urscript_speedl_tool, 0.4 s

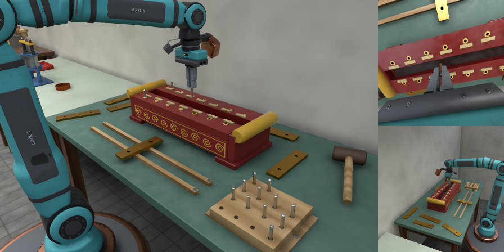R 0 318 998, 0 100 -1, -69 1 72, 7. Camera 1280, -1 43 90, 100 3 0

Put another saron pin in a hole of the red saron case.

speedl(in_tool([-0.117, 0.204, 0.012, 0.00, 0.00, 0.00]), a=5)
rq_move(255)
